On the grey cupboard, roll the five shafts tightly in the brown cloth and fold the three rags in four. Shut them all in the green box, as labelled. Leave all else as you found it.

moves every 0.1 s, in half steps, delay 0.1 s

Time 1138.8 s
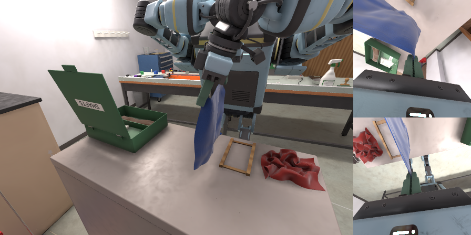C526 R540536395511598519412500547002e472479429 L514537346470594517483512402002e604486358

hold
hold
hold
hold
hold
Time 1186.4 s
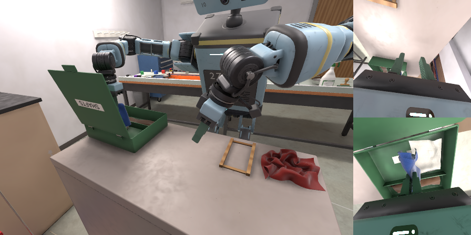C526 R424569421500600500412500548004e430502496 L513563348463591520452499412040e608502353

R465508518
R480512509
R497516501
R507518497
R509516496
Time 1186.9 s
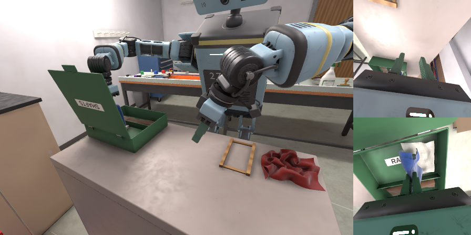C526 R418573423500600500412500548004e430505498 L513563348463591520452499412040e608502353

R515512491
R523508486
R526506485
R527504487501500503500
R528504485
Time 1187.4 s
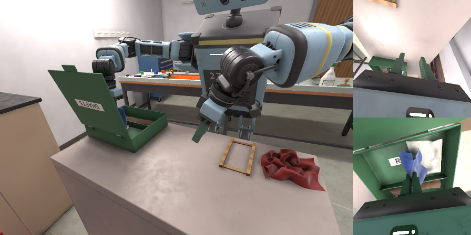C526 R423575421499600501412499548004e430505496 L513563348463591520452499412040e608502353

R527506484502500501500
R527506484502500501500
R526506485
R525508487501500503500
R521512489
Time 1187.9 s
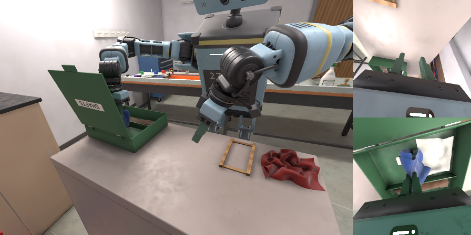C526 R431577416497600502412496548004e430504490 L513563348463591520452499412040e608502353

R521514489501500503500
R521514489
R519514488501500503500
R519516488502500504500
R520518491
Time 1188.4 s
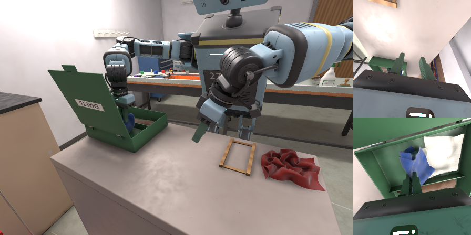C526 R436581414495600503412494548004e430505486 L513563348463591520452499412040e608502353

R520520491502500504500
R518522490502500504500
R518522490502500504500
R518522490502500504500
R518520490502500504500
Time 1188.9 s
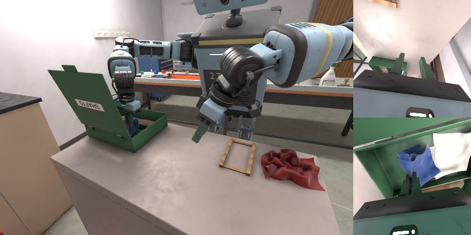C526 R442587411491599505413489547004e431506478 L513563348463591520452499412040e608502353

R516518489502500504500
R514518492502500504500
R514516492502500504500e506498475
R513516494502500504500e506496480
R513516491501500506500
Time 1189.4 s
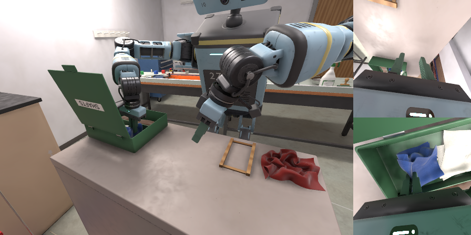C526 R446592408487599508413485547004e432506471 L513563348463591520452499412040e608501353

R513516491
R510516495501500503500
R509512496502500504500
R509512496502500504500
R508512495502500504500
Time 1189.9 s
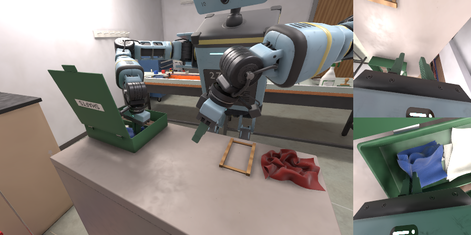C526 R449596407483598509414481547004e434508466 L513563348463591520452499412040e608501353

hold
hold
R500500500
hold
R500500500500500500506
R500500500
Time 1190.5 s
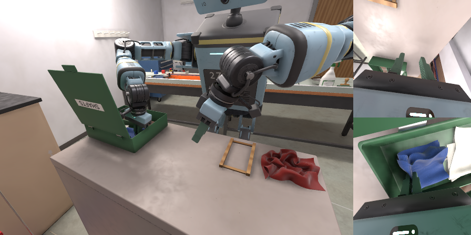C526 R450597406482598510414480547004e434508465 L513563348463591520452499412040e608501353

R500500500500500500506
R501502498
R501502498500500500506
R501502498
hold
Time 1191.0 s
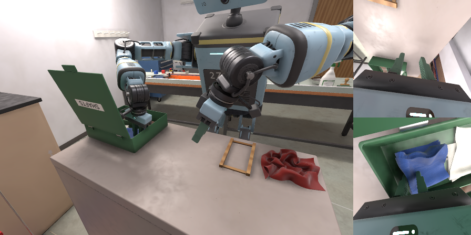C526 R450597406482598510414480547021e434508464 L513563348463591520452499412040e608501353

R503494499498500499500
R503488499496500495500
R503484499495500492500
R504484498496500491500
R504484498496500491500
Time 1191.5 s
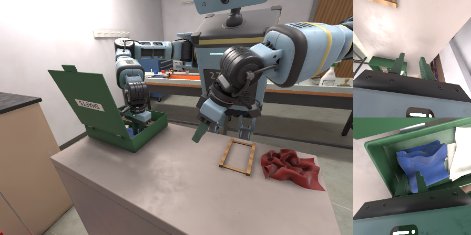C526 R451594406487599507413485547021e433508467 L513563348463591520452499412040e608501353

R504486498494500491500
R507486497495500490500
R504486498495500490500
R504484498495500492500
R507484497497500493500
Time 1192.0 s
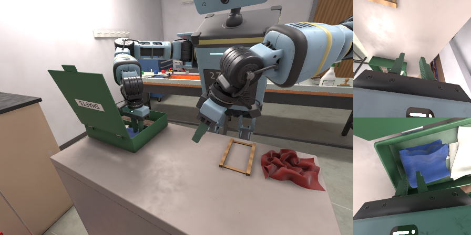C526 R452590405496600502412495548021e432507472 L513563348463591520452499412040e608501353

R505484496497500493500
R504484498497500493500
R503480499e500490504
R503476499500500500503e502482501
R503474499500500500500
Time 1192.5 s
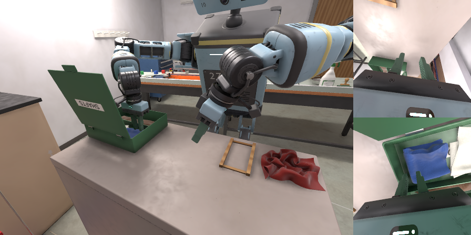C526 R453585405500600500412499548024e432505474 L513563348463591520452500412040e608502352

R499470497
R491468506496500502500
R483456508491500506503
R481452512490500505500
R481450512490500505500
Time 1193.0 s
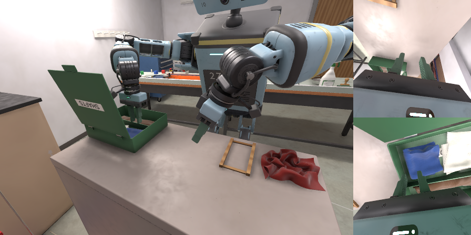C526 R451576406497600496412500548027e431502479 L513563348463591520452499412040e608502353

R479450511490500505500
R480456509490500505500
R489472507
R496492502499500502503
hold
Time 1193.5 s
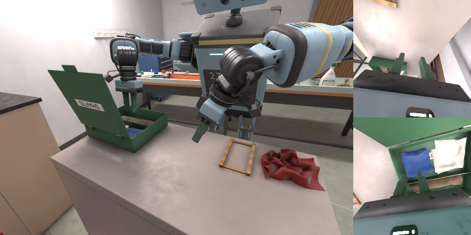C526 R446565408493599488412500548027e430501489 L513563348463591520452499412040e608502353

hold
R500500500
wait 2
R513492494494488498500e500496507 L526498500491512499500
R525484490486478496500e500494519 L552496500485524498500
R531480491484474495500 L564492500482528498500
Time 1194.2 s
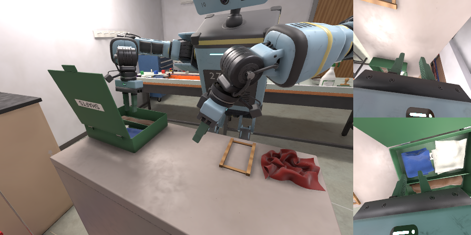C526 R447565408494599486410501545030e430500489 L515563348464591519449497414040e610501352

R531480491484472495503 L563494502481528497497
R528480489484472495500 L560494502481528497500
R527482491484474495500 L558496501482528495500
R528482489484474495500 L561496501482528495500
R528482489484474495500 L561494501483528497500e551484506
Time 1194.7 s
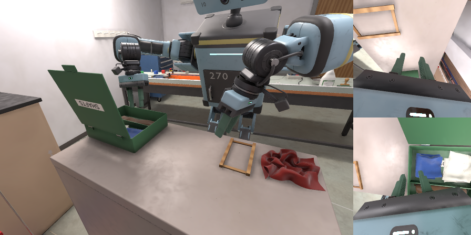C526 R456559405505595469402511517033e430502495 L534561348471595509426484435037e627497352

R530480490484474495500 L561494501483528497500
R530482490484472495503 L561494501481528497500
R530484490484472495500 L563496502481528497500
R527484491484474495500 L559496500483528497500
R521492492484474495500 L557502503487526494500
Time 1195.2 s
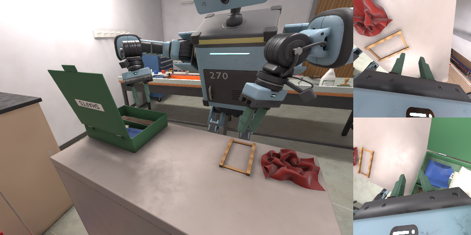C526 R465554402519589459402516489036e430503498 L551559348474597499411476461037e642494355

R516504493483472494500 L556510505491526492497
R513510494483472494500 L553512505494526491497e536502511
R514510492483472497503 L553512505494528491500e537504512
R514510492483474497500 L555512506493528493500e541506514
R513510494484474495500 L553514505493526493500
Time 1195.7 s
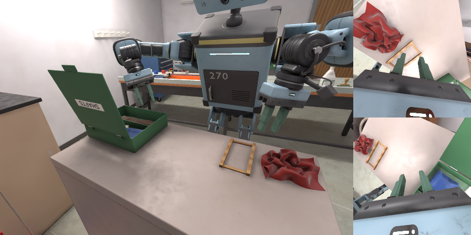C526 R469555400535581452409516461039e429508501 L566562350480598497403480487034e654496358

R513510494484472495500 L553512505491526492500
R513512494484472495500 L555514506494526491500
R514510492483472494500 L553512505494526491500
R516510493483472494500 L554514504494528491500
R514510492483472497503e499508487 L553514505493528493500
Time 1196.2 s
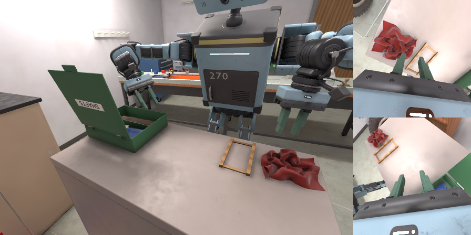C526 R473558398552571452424513437039e429512500 L581566352486599494402487513034e665500363

R513510494483472497500e499508483 L555514506493526493500
R515510495484472495500 L555512506491526492500
R515510495484472495500 L553512505492526490500
R514510492483472497500 L554512504494526491500
R513510494483474497500 L552512504493526493500
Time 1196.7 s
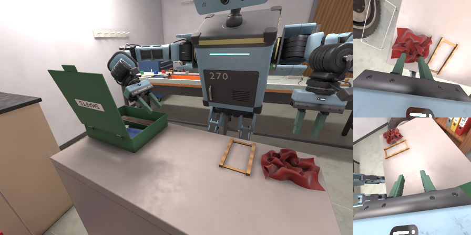C526 R477560397567561458444504417042e429516495 L596569353492599490408496539034e677505371

R509506496490484496500 L531508503496516495500
hold
hold
hold
L512518507504494498497
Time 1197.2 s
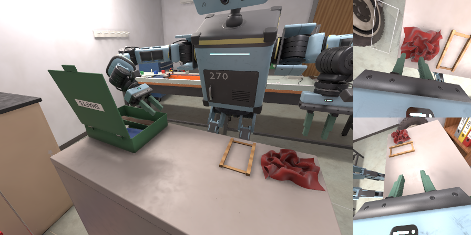C526 R478562396572557461452500412042e429518493 L602571354494599488412500548034e680507373

L523538517509490496500
L528546520512488496500e510512506
L526544519510488495500e508508505
L526544519510488495500
L523544519510488495500
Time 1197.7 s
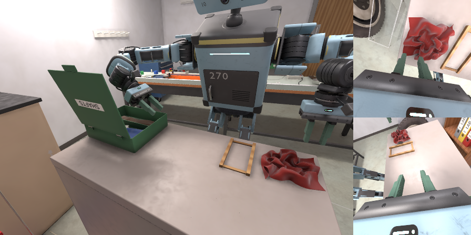C526 R478562396572557461452500412042e429518493 L608581358498600496408500539031e683510375

L516538512507492497500
L509534508
L504532505
L502530504
L504530505
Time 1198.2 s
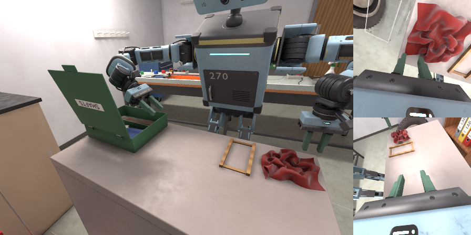C526 R478562396572557461452500412042e429518493 L611590361500600500406500535031e683513375

L504530505e502516501
L502518504
hold
hold
L498500499
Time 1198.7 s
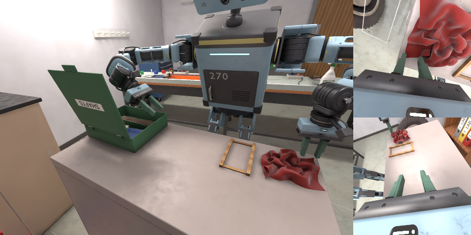C526 R478562396572557461452500412042e429518493 L612596362500600500406500535031e683515375

hold
L501504498
L500508496
L500512496
L500512496
L501510498
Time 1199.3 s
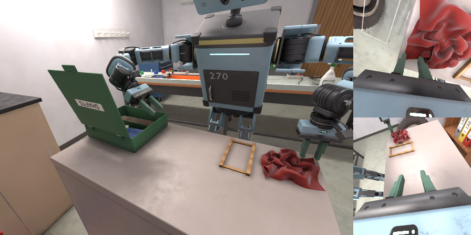C526 R478562396572557461452500412042e429518493 L612598361500600500406500535031e682515374

L500508500
L500508500
L500508500499500502500
L500508500
L500508500
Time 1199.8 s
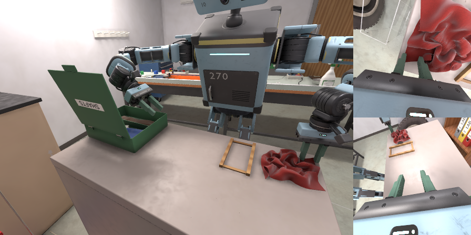C526 R478562396572557461452500412042e429518493 L612600361499600500406500535031e682516374

L500508500
L500508500
L500508500
L500508500
L500510500
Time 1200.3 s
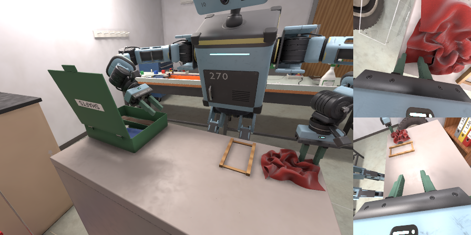C526 R478562396572557461452500412042e429518493 L612602361499600500406500535031e681516373

L500510500e500508500
L500500500
hold
hold
hold
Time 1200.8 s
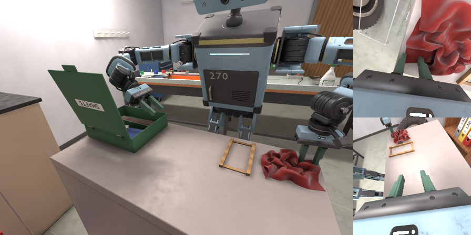C526 R478562396572557461452500412042e429518493 L612603361500600500406500535031e681517373

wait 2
L500500500500498500500
L500494500501494498500
L499492502501490498500
L498494506
L498498511
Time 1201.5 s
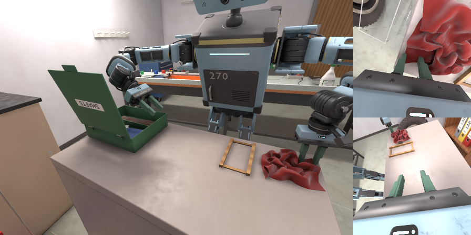C526 R478562396572557461452500412042e429517493 L611602361500600500405500530031e681517373

L498500511
L498504506
L499506502
L500508500e496494495
L501508498
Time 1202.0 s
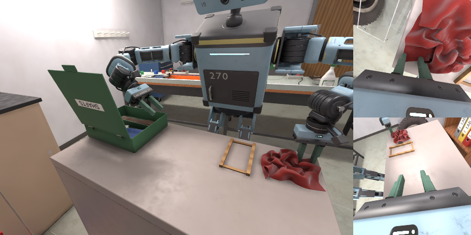C526 R478562396572557461452500412042e429518493 L611603363500600500405500530031e681517373

L499506497
L500500500
hold
hold
hold
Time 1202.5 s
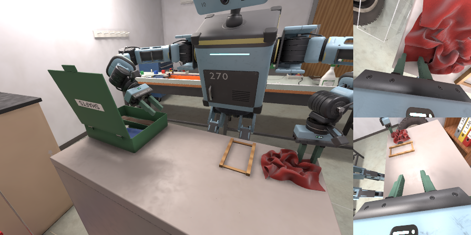C526 R478562396572557461452500412042e429518493 L611603363500600500405500530031e681517373

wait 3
L500502500
L500504500
hold
L500504500
hold
L500506500500500500495
L499504502
L497504501500500500492
L496506502
L496506502500500500497
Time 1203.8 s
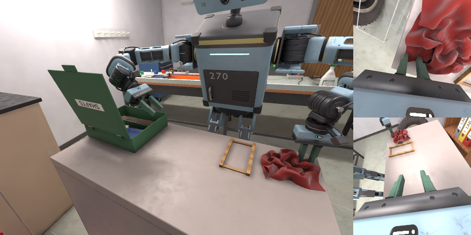C526 R478562396572557461452500412042e429518493 L611603363500600500405500530022e680517372

L496504502
L499504502503500499497
L499504502
L496506502500500500495
hold
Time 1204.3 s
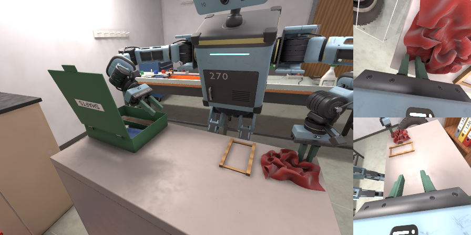C526 R478562396572557461452500412042e429518493 L610603363500600500405500530013e679517371

L496504502500500500497
hold
L497504501500500500497
L496504502
L496506502502500501504
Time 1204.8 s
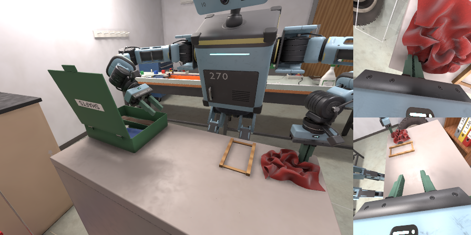C526 R478562396572557461452500412042e429518493 L609603363500600499405500530003e679517371

L496504502
L496504502501500498495
hold
L497506501
hold
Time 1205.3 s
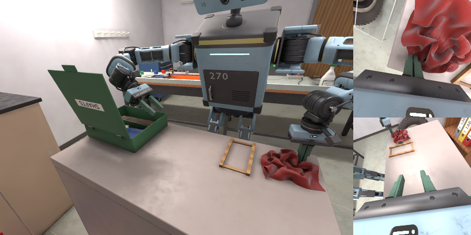C526 R478562396572557461452500412042e429518493 L608603364500600500405500530002e678517370

L500504500
hold
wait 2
L497490501
L497476501502498501500
L497468498
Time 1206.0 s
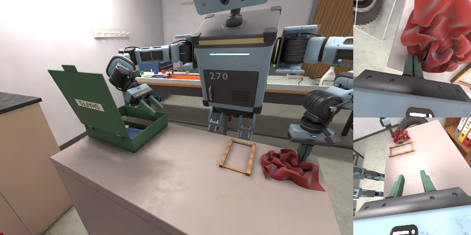C526 R478562396572557461452500412042e429518493 L607602364500600500405500530002e678517370

L496464500
L490452496497500501500
L487440494496498502500
L485434493496498502500
L485432493496500502500
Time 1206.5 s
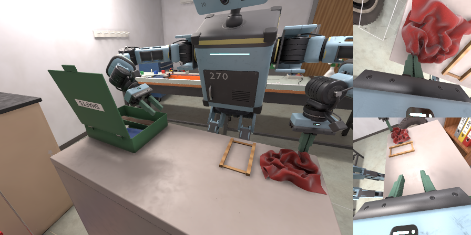C526 R478562396572557461452500412042e429518493 L605590363499600499404499529002e679514372

L484432492496500502500e497474498
L484434492496498502500
L484434492
L486432491497498501500
L485426490494498501500
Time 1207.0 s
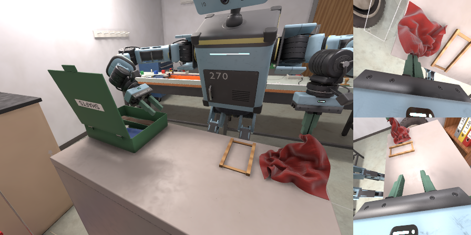C526 R478562396572557461452500412042e429517493 L601571361497600496404498528002e679508371

L482420491493498503500
L482416491493498503500
L483416489493498503500e488464497
L482416491493498503500e485458498
L482416491495498504500
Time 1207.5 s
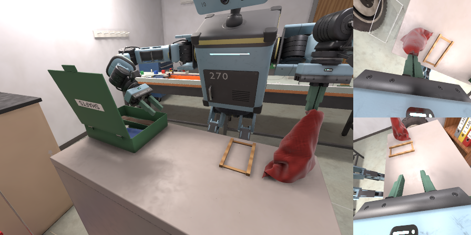C526 R478562396572557461452500412042e429518493 L596549358494599490404497526002e676500370

L483416489495498504500
L483420489493498503500
L481434493
L481448497497498501500
L481456497497498501500
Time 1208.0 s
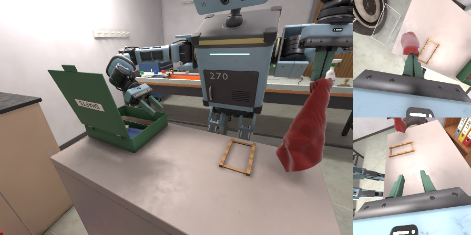C526 R478562396572557461452500412042e429518493 L591525356491598485403495525002e669489369

L481456497496498502500e481470500
L483456497
L479458499498498503500
L462474504
L443490511500496500500
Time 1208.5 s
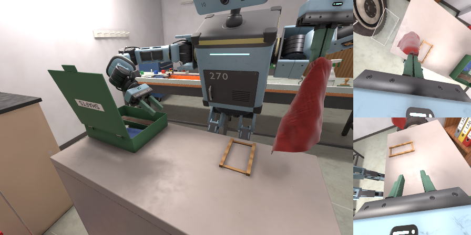C526 R478562396572557461452500412042e429518493 L585514355489598482403494523002e663482368

L434500515500496500500
L434500515e443470490
L434498515499498502500
L437498514500496500500
L435500516502496501500
